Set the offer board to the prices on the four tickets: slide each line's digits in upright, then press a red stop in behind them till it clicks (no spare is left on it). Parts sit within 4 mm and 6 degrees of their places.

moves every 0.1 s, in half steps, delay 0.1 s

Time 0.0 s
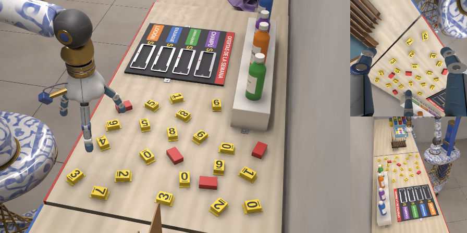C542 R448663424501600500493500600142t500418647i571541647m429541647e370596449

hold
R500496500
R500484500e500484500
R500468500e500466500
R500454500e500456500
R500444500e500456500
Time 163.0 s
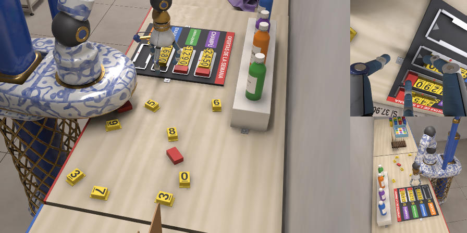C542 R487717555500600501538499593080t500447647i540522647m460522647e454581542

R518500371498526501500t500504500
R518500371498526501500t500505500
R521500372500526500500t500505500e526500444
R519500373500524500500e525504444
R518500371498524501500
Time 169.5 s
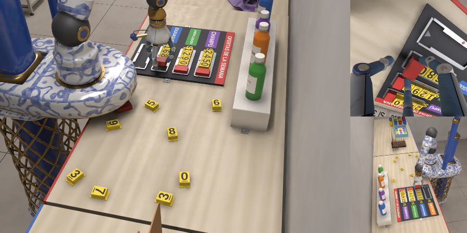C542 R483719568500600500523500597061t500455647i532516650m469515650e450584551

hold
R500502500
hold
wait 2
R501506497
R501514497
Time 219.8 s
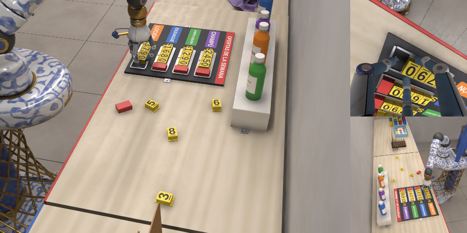C542 R464725583500600500526500597049t500460647i528509649m473510649e423604541

R496460469500492500500t500492500i507507498m492507498e484466476
R493462440500486500500t500487500i514512498m487512498e482458462
R487476412501478502500t500491500i511511498m489510498
R484490394501470502500t500496500i506507499m494507499
R486498387498466501500t500502500
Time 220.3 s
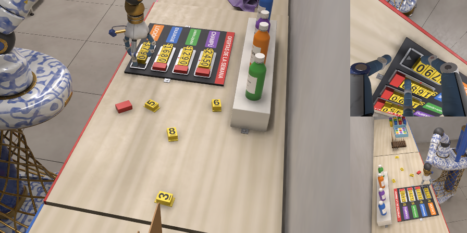C542 R462717569500600501513499599078t500448647i539520647m461521647e420594530

R485500385498466501500t500503500
R485500385498468501500t500504500
R485500385500468500500t500504500
R484500388500468500500t500504500
R484500388499466503500t500503500
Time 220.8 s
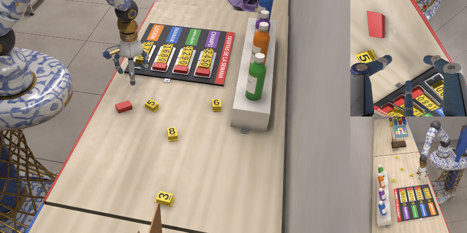C542 R458717538501600501483500599076t500453647i539522647m461523647e418587511

R485498391499468503500
R488500403500470500500
R489508427500478500500
R493516451498484501500
R496516476498492501500
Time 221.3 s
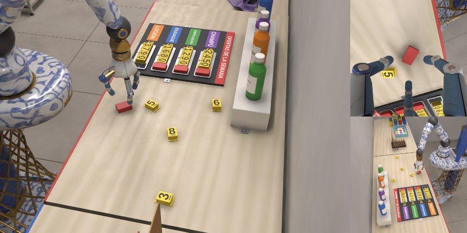C542 R455718514500600501459499591075t500455647i539522647m461523647e417586497

R498508490
R499502498
hold
hold
R501514497500498500500
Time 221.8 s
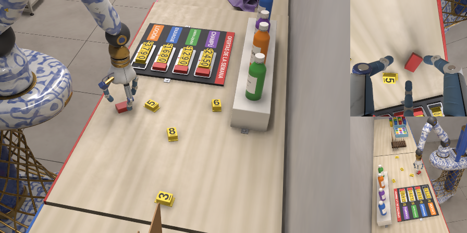C542 R455720512500600500457500590075t500455647i539522647m461523647e417586497

R503530497
R503538497
R502536499
R500524500
R500512500
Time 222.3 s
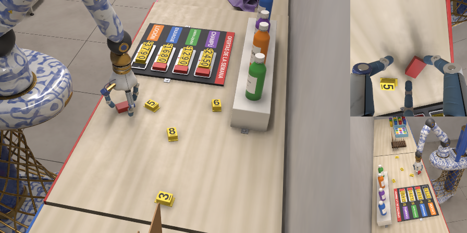C542 R455728512499600500456500590075t500455647i539522647m461523647e424592498

R499504498
hold
hold
hold
Ri489495501m511494501
Ri491496502m509495502
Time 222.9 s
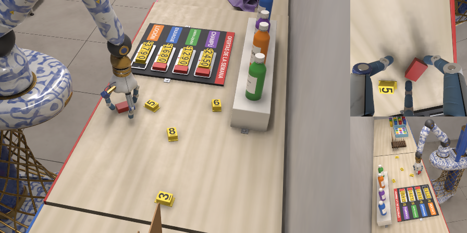C542 R455729511500600500456500590072t500455647i538521647m462522647e424592498

Ri491495501m509495501
Ri490494500m510494500
Ri489494499m512493499
Ri489496499m511495499
Rm511498499
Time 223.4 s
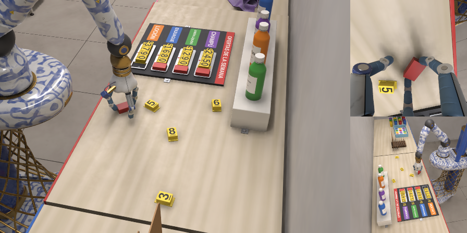C542 R455728511500600500456500590061t500455647i532515649m468515650e424592498

Ri489499498
Rm511499498
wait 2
R502484504
R503466512500504500500
R503452533500510500500
R505448559500516500500
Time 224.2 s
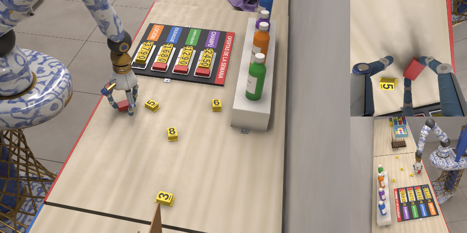C542 R456724513500600500458500591061t500455647i532515650m468515650e420588499

R509462585498526501500
R512480603500534500500
R514494611500536500500
R511498610500536500500e505514576
R511500610500536500500
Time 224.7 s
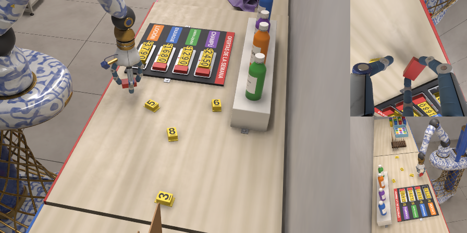C542 R458717538500600500483500599061t500455647i532515650m468515650e418588515

R513500609500536500500
R511500606502536499500
R511500599502532499500
R508500583502526499500
R506502562499520498500
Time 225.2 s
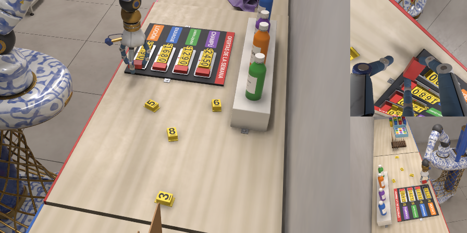C542 R461717565499600500514500599061t500455647i532515650m468515650e419594531

R505506537499514498500
R502510521502508499500
R501510508
R501506502
hold
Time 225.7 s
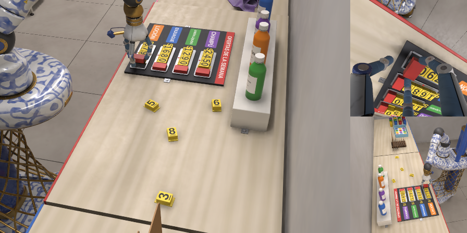C542 R462719573500600500523500597061t500455647i532515650m468515650e420597536

R499502498
hold
hold
hold
R502504499
R501512497
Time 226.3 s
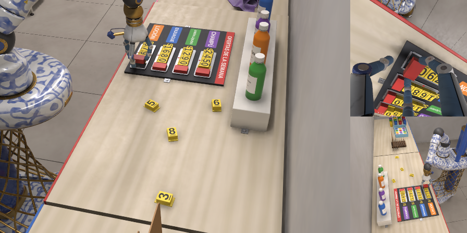C542 R461719573500600500523500597061t500455647i532515650m468515650e420597536

R501518497
R499520498
R500518500
R500514500
R500510500
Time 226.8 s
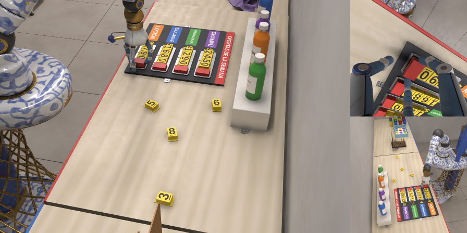C542 R462724573500600500523500597061t500455647i532515650m468515650e422600537

R500508500
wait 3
Ri492499499m508499499
R500498500i497500500m503500500
Rt500499500i501500500m499500500
R500498500t500498500i501501500m499501500
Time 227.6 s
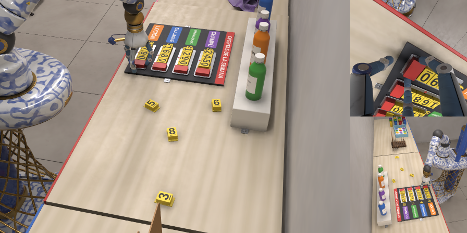C542 R462725573500600500523500597062t500455647i533515650m468515650e423600537

Rt500497500i501501499m498501499
R500498500t500497500i502502499m498502499
R499494498t500494500i505504499m496504499
R500490500t500494500i508506498m493506498
R503486512t500497500i506506498m493506498
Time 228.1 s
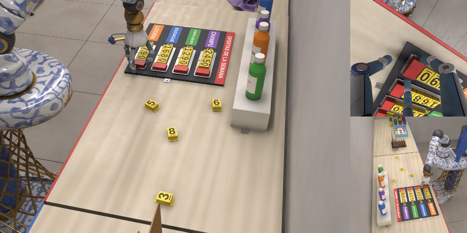C542 R462724573500600500523500597072t500449647i537518649m464518649e422600537

R509482527t500501500i502504498m496504498
R518486553t500503500m499502499
R522492573t500504500m501501499
R517498562t500504500i499500500
R511504537t500505500m501500500
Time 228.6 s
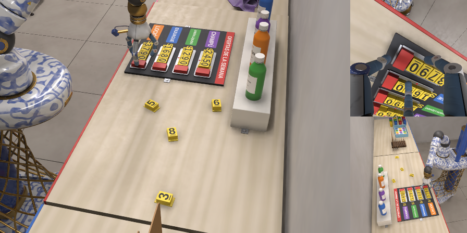C542 R465721585500600500523500597078t500451647i540523647m460523647e423604542

R505506513
R502506504
R500504500
hold
hold
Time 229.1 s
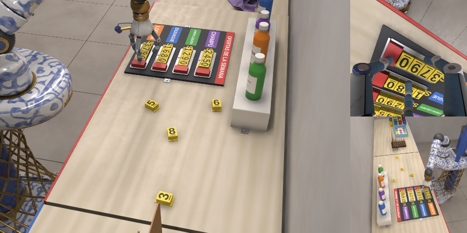C542 R466723587500600500523500597075t500455647i539523647m461523647e423606544

hold
R500512500
R500524500
R500528500
R500534500
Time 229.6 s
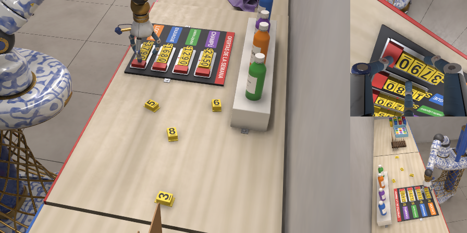C542 R466724587500600499523501597075t500455646i539523647m461523647e424608545

R500532500
hold
hold
Rt500500503
R500524500t500497503i503501500m497501500
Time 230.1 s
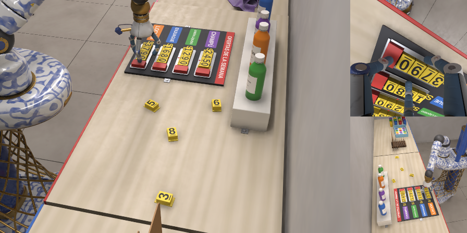C542 R466725587500600496523504597074t500455645i539523647m461523647e424609546

R500502500t500491503i507504500m493504500
R500478500t500489503
R500462496508500499500t500489502
R498454490t500497500
R492472464t500502499
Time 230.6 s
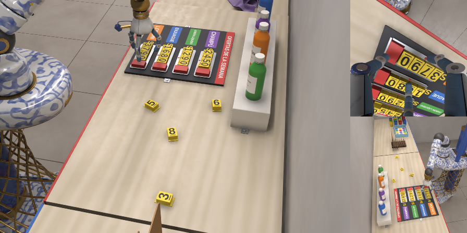C542 R466718587500600499523501597092t500444648i546526647m454526647e422604542

R488488434t500503498
R482490399
R478482379
R474474370
R473466368
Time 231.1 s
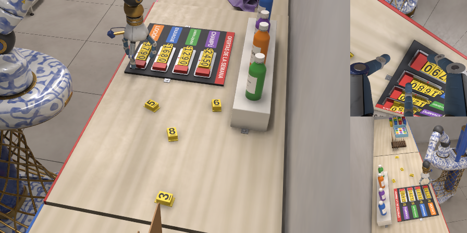C542 R461714561501600501523499597090t500447647i546527647m454526647e418591527

R473464368
R476462369e456456436
R477464377
R478468390
R484476414
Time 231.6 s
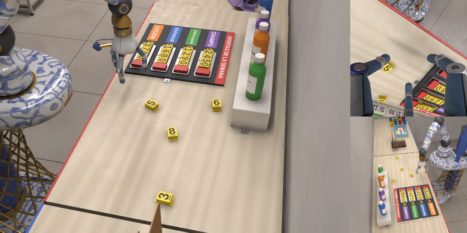C542 R455705528501600500523499597090t500447647i546527647m454526647e406579510

R491484441
R496492469
hold
R499498498
hold
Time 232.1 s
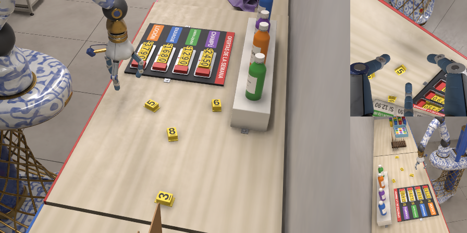C542 R454702520500600500523500597090t500447647i546527647m454526647e403578506

hold
hold
R515506509t500505500i496498500m504498500
R533512521
R554520536t500505500i496498500m504498500
R569526547t500504500i496497500m504498500
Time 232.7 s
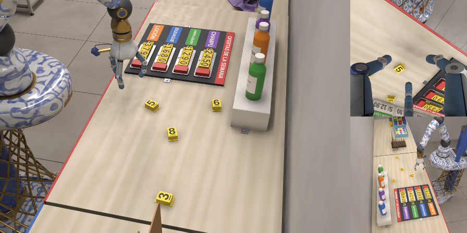C542 R460705524500600500523500597082t500452647i543525647m457525647e409581508

R581530555t500505499i494496499m506496499
R588534561t500519496i477486494m523486494
R591534562t500505500i494497499m506496499
R593534561t500496501i504503501m496503501
R589532558
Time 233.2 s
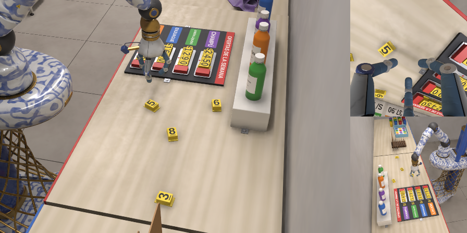C542 R483713540499600499523501597059t500461646i532518645m468518645e427596517

R581528555
R561520542
R540514529
R521508513i501500500m499500500
R509504505
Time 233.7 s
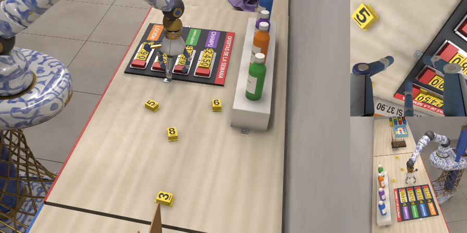C542 R496718550499600499523501597073t500455646i538522646m462523647e436609522

hold
hold
hold
B502502500
B509506500
B519511500
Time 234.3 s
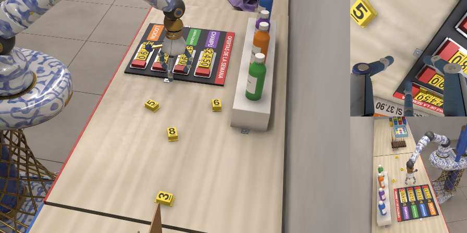C542 R498718550500600500523500597073t500455646i539522646m461522647e437609523

R504502500 B528517500
B534521500
B536522501
B535521501
B531518500
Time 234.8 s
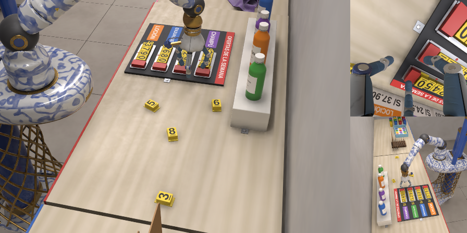C542 R517719557500600500523500597073t500455646i539522646m461522647e456609529

B523514500
B514508500
hold
hold
hold
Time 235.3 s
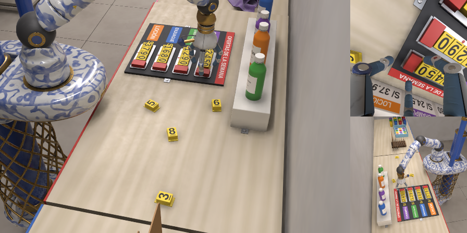C542 R524719559500600500523500597073t500455646i539522646m461522647e464609532

hold
hold
hold
R500514500
R501528502
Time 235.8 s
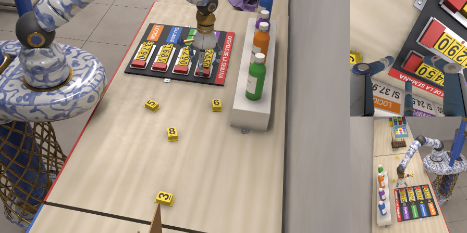C542 R524720559500600500523500597073t500455646i539522646m461522647e464610532

R501536502
R500532500
R500522500
R500514500
hold
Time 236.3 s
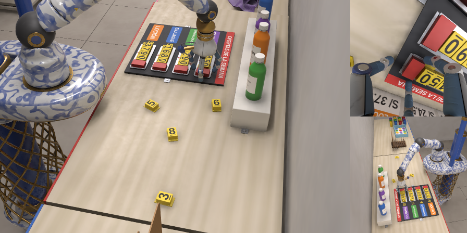C542 R525727559500600500523500597073t500455646i539522646m461522647e466614533

hold
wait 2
Rt500510500i491495500m509495500
Rt500520503i489493504m512493504
Rt500523501i489493503m512493503
R499502498t500525498i489494504m512493503
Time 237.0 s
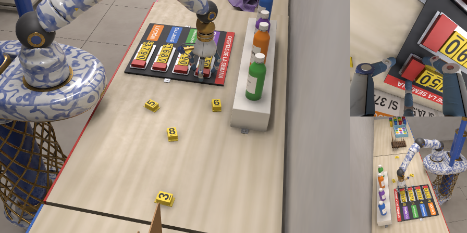C542 R525726560500600500523500597058t500469648i536520649m467519649e466614532

Rt500528492i488495503m515492500
Rt500523492i485495501m518492498
Rt500523490
Rt500528484i484494498
Rt500529482i484492498m518490496
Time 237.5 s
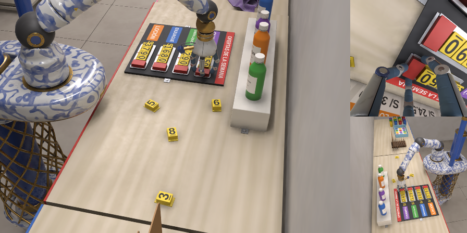C542 R524726559500600501523499597040t500494645i535521654m468519653e466613532

Rt500523485i482490497m519491496
hold
hold
Rt500509495
Rt500485503
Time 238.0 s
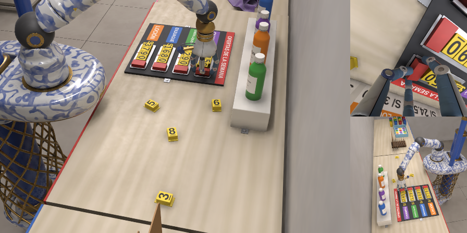C542 R524725557500600500523500597037t500502642i536522654m469517653e466613531

Rt500482503
Rt500482503i482493497m519495496
R499510503t500482501i483499498m519500497
Rt500483500i483501498m519503497
Rt500482499
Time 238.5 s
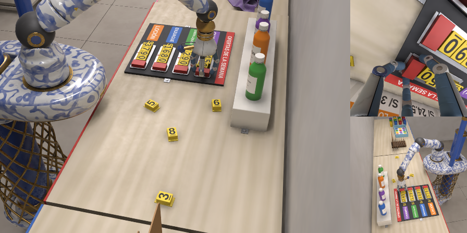C542 R525726559500600500523500597047t500477646i535515654m469511653e466613532

Rt500487500m518502496
hold
hold
hold
R498504501t500500501
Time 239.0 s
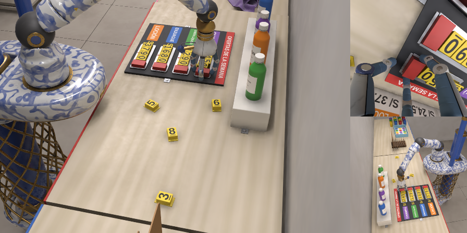C542 R525726559500600500523500597058t500462646i536515654m469511653e466613532

R498500501
R498494501
R498486501
R500478500m519500496
R499476498i484497498m516498497
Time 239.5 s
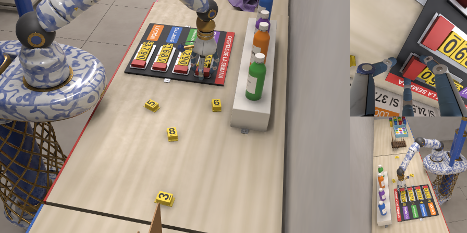C542 R524724559500600500523500597056t500462647i534517654m471514653e465612532

R500474494
R499474492
hold
R499494498
hold
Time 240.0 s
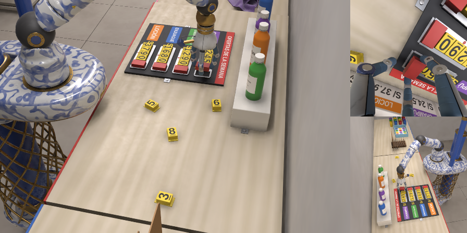C542 R524718558500600500523500597056t500462647i534518655m472513653e463609531

hold
R492494486
R484490468
R475490445500498500500
R468498429
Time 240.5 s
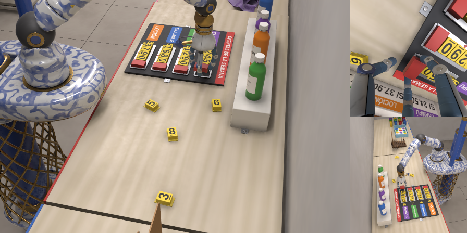C542 R521717552500600500522500597056t500462647i534518655m472513653e461605527

R463510420500496500500
R463520420
R469524437
R481522458
R491516478
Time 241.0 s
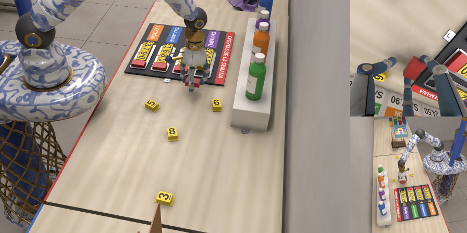C542 R514722534501600500521500598056t500462647i534518655m472513653e459600518

R496508491499498503500
hold
R500500500500500500500
hold
hold
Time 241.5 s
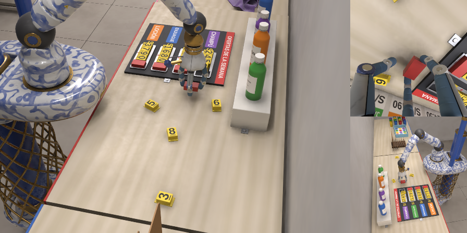C542 R513723533500600500520500598056t500462647i534518655m472513653e460600517

R500514500
R500526500
R500528500
R498520501
R500512500
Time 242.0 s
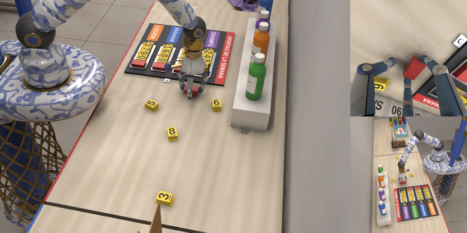C542 R513728533500600500520500598056t500462647i534518655m472513653e462603518

R500508500
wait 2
Ri488497499m511498498
R500500500i496499500m504500500
R500498500i501500500m500501500
R500498500t500498500i501501500m499501500
Rt500497500i501501499m499501499
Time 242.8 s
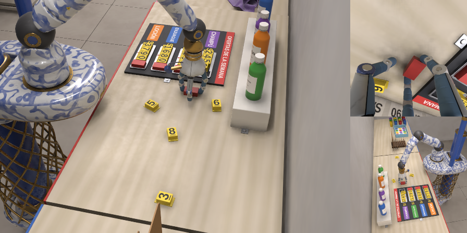C542 R513728533500600500520500598058t500462647i536517655m470514653e462604518

R500498500t500496500i501502499m498501499
Rt500494500i501502498m497503498
R500498500t500490500i500502495m495505496
Rt500486500i505504494m490508495
Rt500488500i506505495m491507496
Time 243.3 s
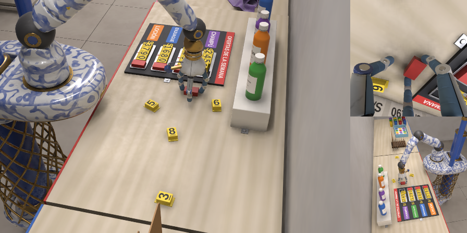C542 R513728533500600500520500598068t500452647i536519651m467517650e462604518

Rt500494500i504504497m494505498
R499490503t500500499i501501499m499502499
R500474504t500503499i499500499
R506458519t500504499
R514448540t500504500
